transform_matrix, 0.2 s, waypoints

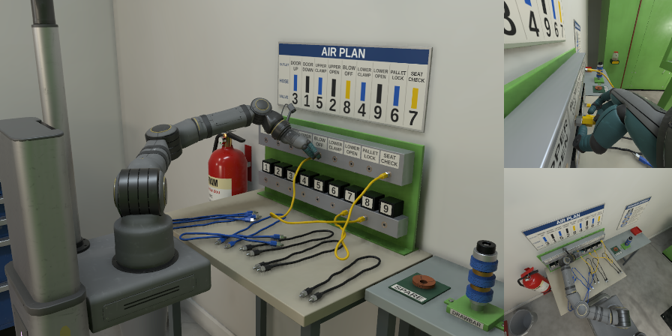R 627 33 1055, 66 -22 -72, -31 -95 0, 14, tips 14 21 91, 14 58 91, 5 36 62. Base. Camera -360 -955 1426, 58 76 -28, 80 -60 0
matrix: 0.687 -0.314 0.656 0.627 -0.226 -0.949 -0.218 0.033 0.691 0.002 -0.723 1.055; gripper: 0.014; thumb: 0.014 0.021 0.091; index: 0.014 0.058 0.091; middle: 0.005 0.036 0.062
base: 0.000 0.000 0.000

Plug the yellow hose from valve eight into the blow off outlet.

matrix: 0.687 -0.313 0.656 0.621 -0.226 -0.950 -0.217 0.033 0.691 0.001 -0.723 1.063; thumb: 0.014 0.020 0.091; index: 0.013 0.058 0.091; middle: 0.005 0.037 0.066
